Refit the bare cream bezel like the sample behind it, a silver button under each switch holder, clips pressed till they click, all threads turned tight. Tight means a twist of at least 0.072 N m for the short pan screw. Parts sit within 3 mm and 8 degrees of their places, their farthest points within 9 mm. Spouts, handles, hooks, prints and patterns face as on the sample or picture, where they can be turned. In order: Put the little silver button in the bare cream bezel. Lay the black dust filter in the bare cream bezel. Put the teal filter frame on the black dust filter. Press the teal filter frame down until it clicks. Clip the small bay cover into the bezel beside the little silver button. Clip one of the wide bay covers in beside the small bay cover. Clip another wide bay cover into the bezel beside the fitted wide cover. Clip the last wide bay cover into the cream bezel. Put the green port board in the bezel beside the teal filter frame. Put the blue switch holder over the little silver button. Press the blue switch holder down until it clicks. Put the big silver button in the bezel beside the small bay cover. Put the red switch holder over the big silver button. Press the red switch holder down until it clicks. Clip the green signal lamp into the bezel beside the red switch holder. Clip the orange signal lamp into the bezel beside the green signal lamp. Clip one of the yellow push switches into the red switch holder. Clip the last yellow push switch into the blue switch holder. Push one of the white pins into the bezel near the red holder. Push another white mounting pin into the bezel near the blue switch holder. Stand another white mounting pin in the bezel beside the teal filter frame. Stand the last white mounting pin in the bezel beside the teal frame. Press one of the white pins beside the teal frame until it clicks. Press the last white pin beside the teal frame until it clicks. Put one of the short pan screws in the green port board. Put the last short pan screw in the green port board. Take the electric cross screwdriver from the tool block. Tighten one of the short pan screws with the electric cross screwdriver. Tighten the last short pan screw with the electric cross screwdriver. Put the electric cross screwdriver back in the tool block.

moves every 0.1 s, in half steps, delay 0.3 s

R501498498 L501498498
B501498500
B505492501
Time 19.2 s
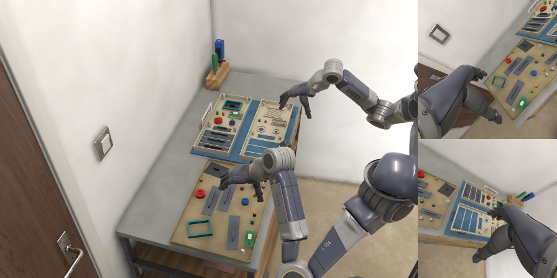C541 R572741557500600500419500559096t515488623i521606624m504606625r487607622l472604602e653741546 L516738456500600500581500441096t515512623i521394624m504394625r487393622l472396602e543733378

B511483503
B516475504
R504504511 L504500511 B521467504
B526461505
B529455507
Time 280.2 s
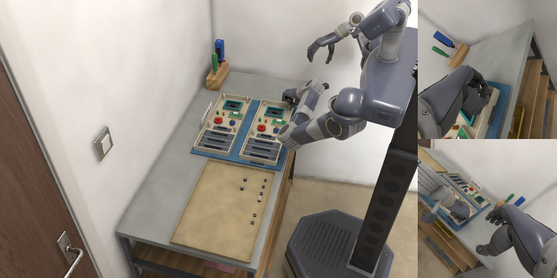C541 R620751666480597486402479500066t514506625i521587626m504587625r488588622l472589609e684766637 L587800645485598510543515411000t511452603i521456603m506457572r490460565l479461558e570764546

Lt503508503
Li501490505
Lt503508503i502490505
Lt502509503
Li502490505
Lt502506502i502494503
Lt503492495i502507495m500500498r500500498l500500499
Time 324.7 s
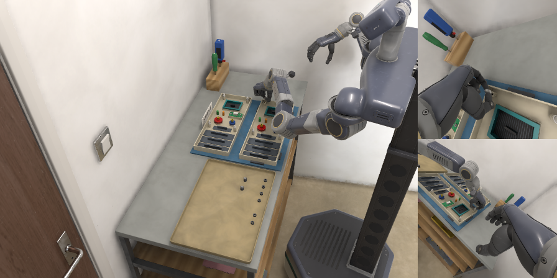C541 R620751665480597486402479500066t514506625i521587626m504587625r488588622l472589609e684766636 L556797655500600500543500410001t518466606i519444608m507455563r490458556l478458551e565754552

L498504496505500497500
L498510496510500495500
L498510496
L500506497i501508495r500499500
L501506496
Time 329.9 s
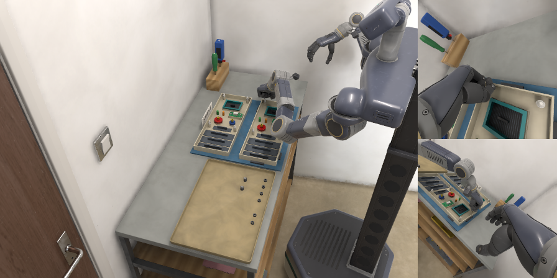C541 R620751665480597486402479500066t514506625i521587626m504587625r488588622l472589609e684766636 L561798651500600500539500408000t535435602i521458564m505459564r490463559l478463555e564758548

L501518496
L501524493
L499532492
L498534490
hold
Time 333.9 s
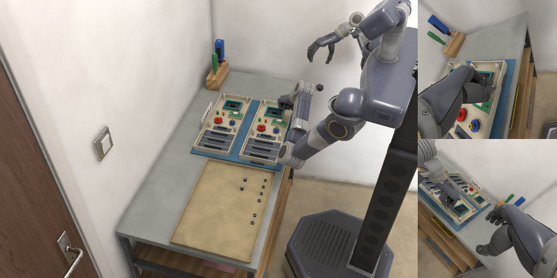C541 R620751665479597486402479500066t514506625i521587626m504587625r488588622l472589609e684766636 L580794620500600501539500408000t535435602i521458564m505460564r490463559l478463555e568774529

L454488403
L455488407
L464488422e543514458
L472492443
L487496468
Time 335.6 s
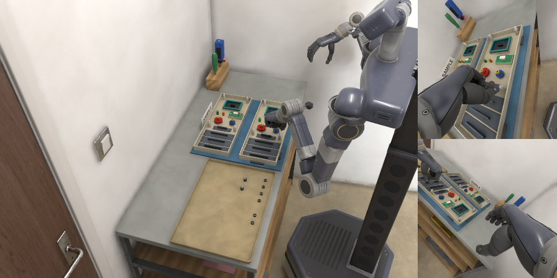C541 R620751666480597486402479500066t514506625i521587626m504587625r488588622l472589609e684766636 L562789584500600500538500408000t535450615i520464590m506459566r490463559l478463555e585785500

Ll500500501
Lr500499501
Ll500499501
L493500486t500492501i500509501l500499502
L479500466500502500500t500484501i500512501
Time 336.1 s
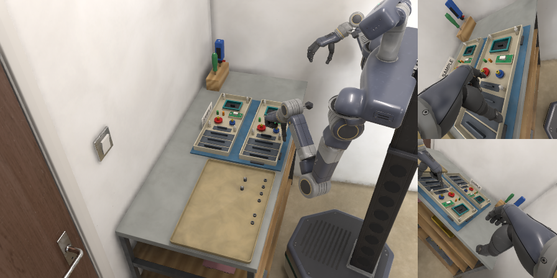C541 R620751666480597486402479500066t514506625i521587626m504587625r488588622l472589609e684766636 L562789584500600500538500408070t516512623i516396625m506457574r490461565l479462558e585785500

L463498445500506500500t500485499i500512501
L448498425500508500500t500488493i500512490
L439500414500510500500t500488486i499512485
L437500410500510500500t500490485i500511484
L436500409500510500500t501489489i501510491
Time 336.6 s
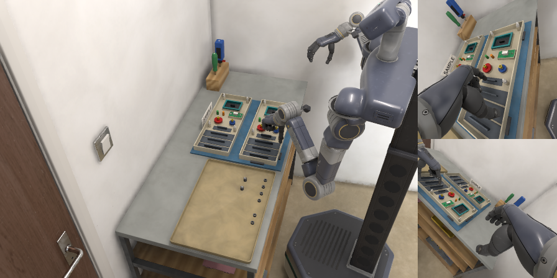C541 R620751666479597486402479500066t514506625i521587626m504587625r488588622l472589609e684766636 L557789578500600500537500407051t515498624i516407625m506457574r490460566l478461560e590786499

L436500409500510500500t501488495i502510497
L436500409500510500500i501509499
L436504409500510500500t501490499e465492473
L437516413500510500500i501505500
L440530416500510500500t500503500i500501499
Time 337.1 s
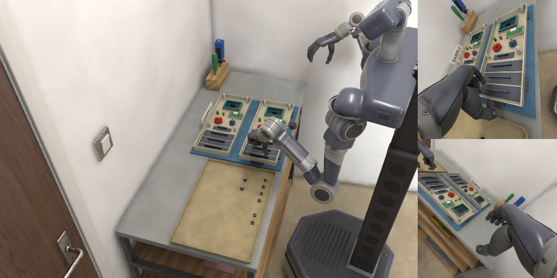C541 R620751666479597486402479500066t514506625i521587626m504587625r488588622l472589609e684766636 L540789555500600500528500404023t516480607i516427608m506457574r490460566l478461560e594786497

L453540434499508502500t500504499i501505498m500500498r500500499l501500498
L474548460499506502500t501500500i500502500m500499500r500500501l501500500
L489540483t500497500i500502501m500500501r500500501
L498518493t500496500m500500501l500500501
Lt499499499i500502499r500500499
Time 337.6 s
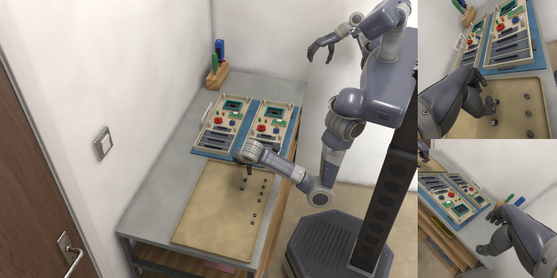C541 R620751665480597486402479500066t514506625i521587626m504587625r488588622l472589609e684766636 L523795533500600500519500402015t517475606i518434607m506457574r490460565l479461559e587784491

L501500498t500497499i501505498m500500497r500500497l500500498
Lt500501500i500501500m499500500r499500500l500500499
Lt500498500i500502500m500500499r499500500
Lt500500501i499497501m500500502r500500502l500500501
hold
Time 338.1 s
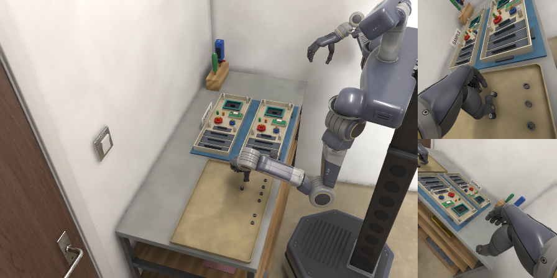C541 R620751665480597486402479500066t514506625i521587626m504587625r488588622l472589609e684766636 L522800530500600500518500402009t517471606i518437607m506456573r490460565l479461559e589785492

L501500498
L501508498
L503518497
L503522497
L501518498
L501510498
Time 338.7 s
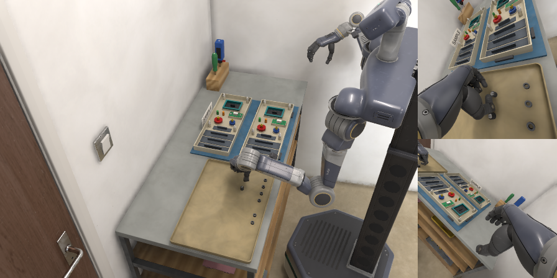C541 R620751665480597486402479500066t514506625i521587626m504587625r488588622l472589609e684766636 L522801531500600500518500402009t517470606i518436608m506457574r490460566l479461559e589785492

hold
L500500497
Lt500496500i500504500
Lt500495500i500505500
hold
Li501505500
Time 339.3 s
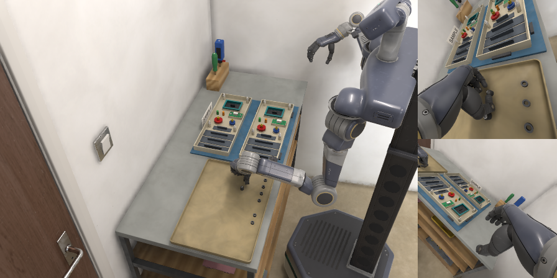C541 R620751665480597486402479500066t514506625i521587626m504587625r488588622l472589609e684766636 L522805530500600500518500402009t517470606i518436608m506457574r490460566l479461560e591785493

Li501505500
Lt500499500i500505500
Lt500498500i500505500
Lt500497500i500505500
Lt500500499i500502499
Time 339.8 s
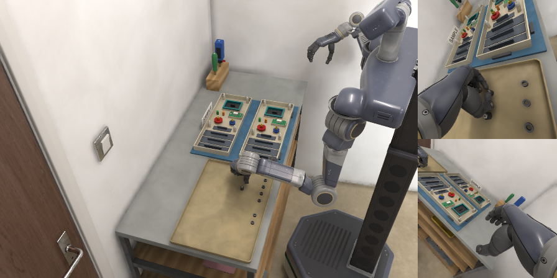C541 R620751665480597486402479500066t514506625i521587626m504587625r488588622l472589609e684766636 L522805530500600500518500402000t517465606i519443608m506457574r490460566l479461560e591785493

Lt501497498i501504497m500500498r500500498l500500499
Lm500500497r500500497l501500497
Lt501495498i501505498m500500497r500500497
Li501505497m500500497r500500497l501499497
Lt501494497i501506497m500500497r500500497
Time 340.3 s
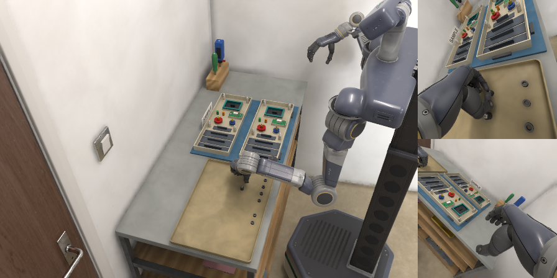C541 R620751665480597486402479500066t514506625i521587626m504587625r488588622l472589609e684766636 L522805530500600500518500402000t517465606i519446608m506457574r490460566l478461559e591785493

Lt501493497i501507496m500500497r500500497l500500498
L501498498m500500497r500500497l500500498
L501486498
L502468501t501492496m500500497r500499497l500499498
L510446516500504500500
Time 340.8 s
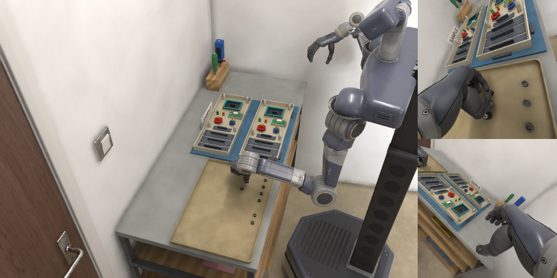C541 R620751665480597486402479500066t514506625i521587626m504587625r488588622l472589609e684766636 L522805530500600500518500402000t517465606i519446608m506457569r490460561l479460555e591785493

L519434537500508500500m500500497l500499498
L531446563500508500500m500499498r499499499
L540464583501510498500
L543480594501510498500
L543490594500510500500i502508495m500499499r500499499l500499499e481496507
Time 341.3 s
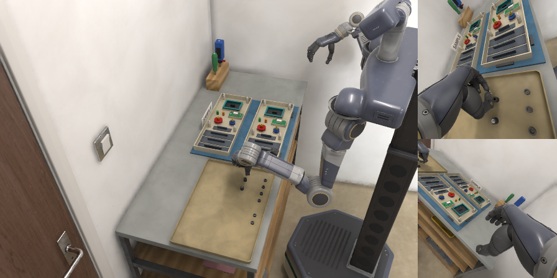C541 R620751665480597486402479500066t514506625i521587626m504587625r488588622l472589609e684766636 L524795534500600500515500401000t517464607i519446608m506456565r490459557l478459552e586784491

L543496594502510501500
L543498594502510501500
L545500596500510500500
L545500596501510498500
L543500594503510500500
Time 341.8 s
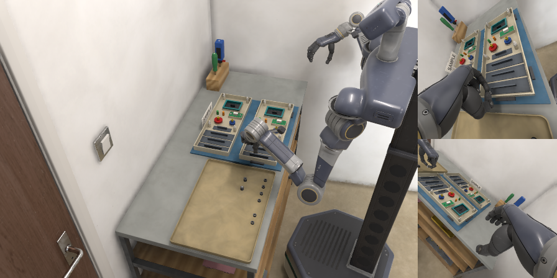C541 R620751666480597486402479500066t514506625i521587626m504587625r488588622l472589609e684766636 L535789559500600499506499400000t517464607i520446608m506455563r490458556l478458551e580783494

L543500594502510501500
L543498594502510501500
L543498594503510500500
L543502594503510500500
L543508591503510500500e465474557
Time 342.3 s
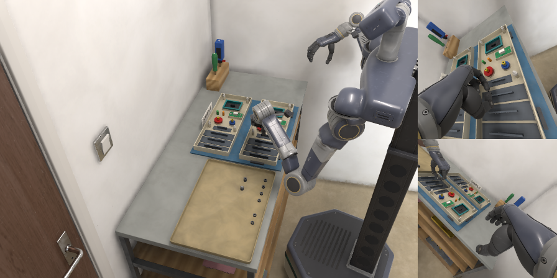C541 R620751666480597486402479500066t514506625i521587626m504587625r488588622l472589609e684766636 L547790586500600499496499400000t517464607i520446608m506455562r490458556l478458551e570780502

L541520587502510501500
L535530579502508501500
L524540552503506500500
L511544525503504500500
L503530505
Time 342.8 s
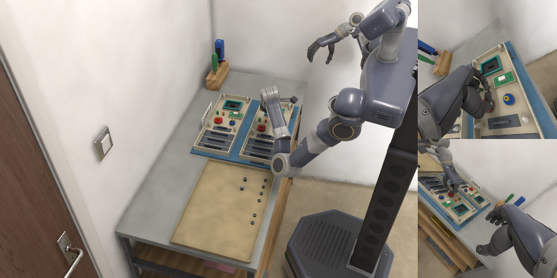C541 R620751666480597486402479500066t514506625i521587626m504587625r488588622l472589609e684766636 L559792612500600499487499401000t517464607i520446608m506455562r490458556l478458551e560773517

L500510497
hold
hold
L497502497505500494500
L494504498508500488500
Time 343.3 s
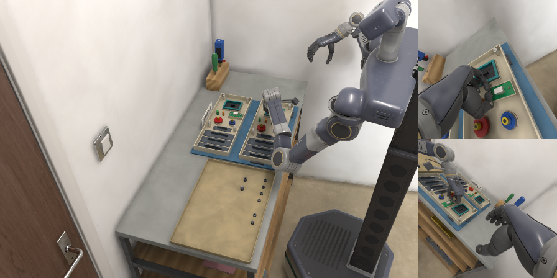C541 R620751665480597486402479500066t514506625i521587626m504587625r488588622l472589609e684766637 L563800620500600500483500401000t517464607i520446608m506455562r490458556l478458551e562773521

L495506496506500490500
L500504497
L500504497
L503504497
hold
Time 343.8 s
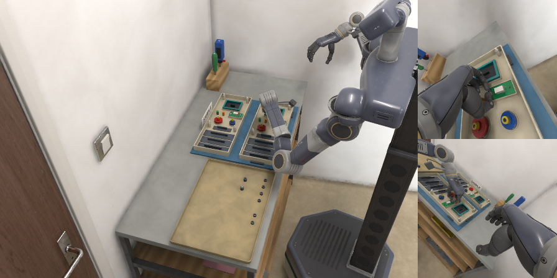C541 R620751666480597486402479500066t514506625i521587626m504587625r488588622l472589609e684766636 L562801620506600504483505402000t517464607i520446608m506455562r490458556l478458551e563774519

hold
hold
hold
L500500497
L500502497
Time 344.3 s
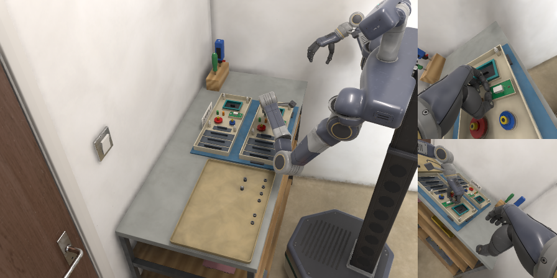C541 R620751666480597486402479500066t514506625i521587626m504587625r488588622l472589609e684766636 L563802620506600504483505402000t518464607i520446608m506455562r490458556l478458551e563774519

L500502497t502492496r500499500
L500502497t502494497i500506496
L501500498t501498499i500502499
Lt499501500i500499500r500501500
L500498497t500502500i501498500
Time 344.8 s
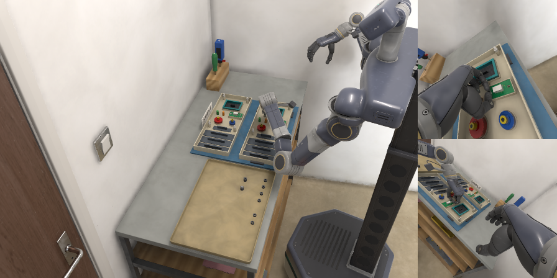C541 R620751666480597486402479500066t514506625i521587626m504587625r488588622l472589609e684766636 L562802620506600504483505402000t518464607i520446608m506455562r490458556l478458551e563774519

Lt500504500i500496500
Lt500505500i499492500m500501503r500501502l500501501
L501498498t500502500m500501506l501502505
L501496498t500501500i498495500r500501506l500501504
L500476497500498500500t500501500i499497500m500500506r500501504l501502504
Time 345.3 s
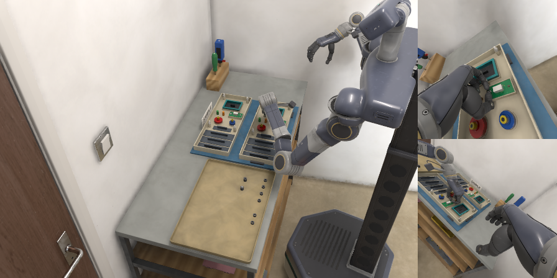C541 R620751666480597486402479500066t514506625i521587626m504587625r488588622l472589609e684766637 L562802620506600504483505402003t518467606i520443608m506455563r490458556l478458551e563774519

L498456490500496500500i499498500m500500505l501501504
L487446466499492502500m500501505r500500502l501501504
L474448438499490502500r500500502
L466462419499488502500r500500502
L462480408499486502500r500500502l500500501
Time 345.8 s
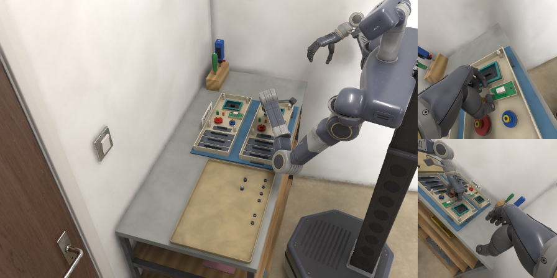C541 R620751666480597486402479500066t514506625i521587626m504587625r488588622l472589609e684766636 L562796618506600504485505401009t518470606i518436608m506456572r490460562l479461557e562774519

L459492403499486502500r500500502e529522441
L460496401497488500500
L460500401497488500500
L460500401499488502500
L459500403499488502500
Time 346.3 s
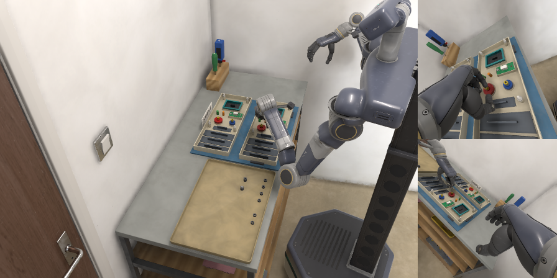C541 R620751665479597486402479500066t514506625i521587626m504587625r488588622l472589609e684766637 L552789596504600504498504400009t518470606i518436608m506457574r490460565l479461560e567778507

L459500403497488500500
L459502403497486500500
L459502403497486500500
L460500401496488502500
L462500402496488502500
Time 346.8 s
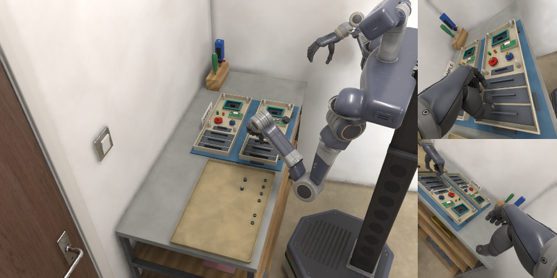C541 R620751665479597486402479500066t514506625i521587626m504587625r488588622l472589609e684766636 L540789570503600503510503401009t518470606i518436608m506457574r490460566l479461560e579783497

L461500404497488500500
L458500404499486502500
L458504404499486502500
L461512404497488500500e500496479
L464524409497488500500
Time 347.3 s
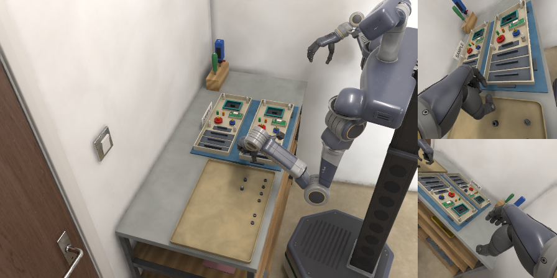C541 R620751665479597486402479500066t514506625i521587626m504587625r488588622l472589609e684766637 L529789544501600502522501402009t518470606i518436608m506457574r490460566l479461560e586785494

L468536420497488500500
L479544448499490502500
L489544473
L498526490
L501508496
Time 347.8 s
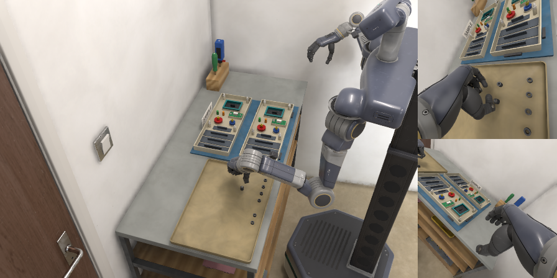C541 R620751665480597486402479500066t514506625i521587626m504587625r488588622l472589609e684766636 L519796521501600501534500406009t518470606i518436608m506457574r490460566l479461560e588784490

hold
hold
L501510498
L501520498
L503522497
L504518498
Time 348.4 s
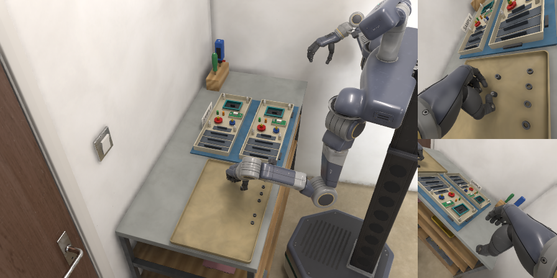C541 R620751665480597486402479500066t514506625i521587626m504587625r488588622l472589609e684766636 L518801518500600500535500406009t518470606i518436608m506457574r490460566l479461560e590785491

L501512498
hold
hold
Lt500496500i500505500
Lt500495500
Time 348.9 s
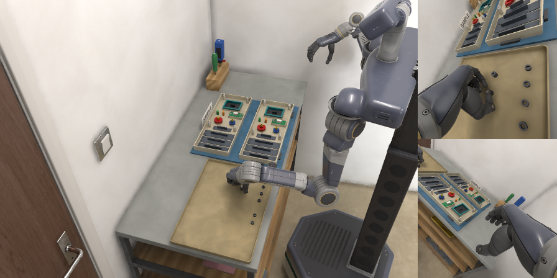C541 R620751665480597486402479500066t514506625i521587626m504587625r488588622l472589609e684766636 L518805518500600500535500406009t518470606i518436608m506457574r490460566l479461560e593786493

Li501506499
Li501506499
Li501505500
Lt500499500i500505500
Lt500502500i499500500
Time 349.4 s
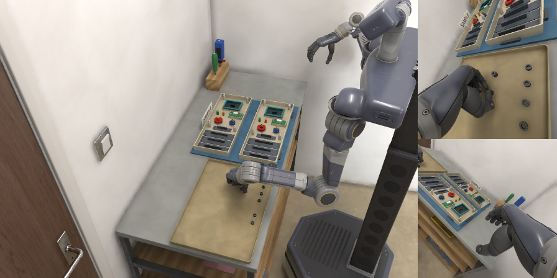C541 R620751665480597486402479500066t514506625i521587626m504587625r488588622l472589609e684766636 L518805518500600500535500406001t518465606i519441608m506457574r490460566l479461560e593786493

Lt500499498i500502498l500500499
Lt501497498i501503498m500500497r500500498l500500498
L501500498i501504498r500500497l501500497
Lt500497499m500500497
Lm500500497r500500497l501499498
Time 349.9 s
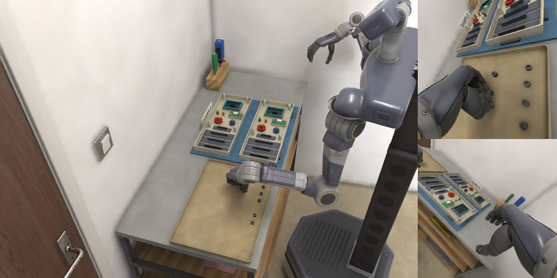C541 R620751665480597486402479500066t514506625i521587626m504587625r488588622l472589609e684766636 L518805518500600500535500406000t518465606i519445607m506457574r490460566l479461559e592786493

Lt500496498i501505498m500500497l500499498
L501498498t500495498m500500497r500500497
L501484498i501506497m500500497l500500498
L503466503t501493498i501507497m500500497r500499498l500499498
L511446517500504500500
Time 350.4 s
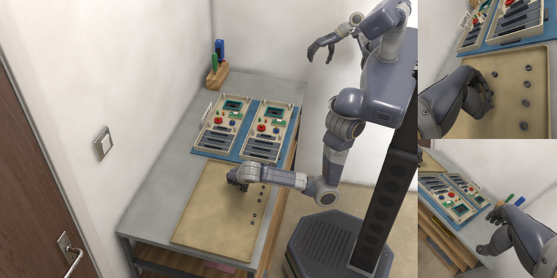C541 R620751665480597486402479500066t514506625i521587626m504587625r488588622l472589609e684766636 L518805518500600500535500406000t518465606i519446607m506457568r490460561l479460555e592786493

L523436538500508500500t501492497i501507496m500499498r499499498l500499498
L536446562500512500500
L549464581500514500500
L554482590500514500500m500499498r500499498l500499499
L556492592501514498500
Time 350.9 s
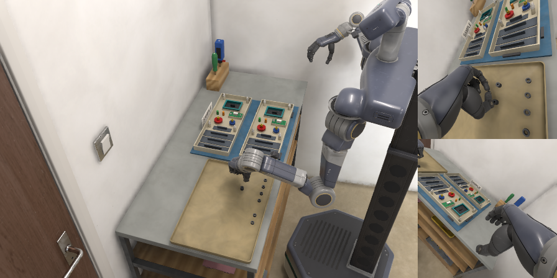C541 R620751665480597486402479500066t514506625i521587626m504587625r488588622l472589609e684766636 L521793524500600500531500405000t518464607i520446608m506456565r490459558l478459553e589785491

L554496590501514498500
L554500590500514500500
L553500592500514500500e492500504
L553498592503514500500e480496502
L553498592503512500500
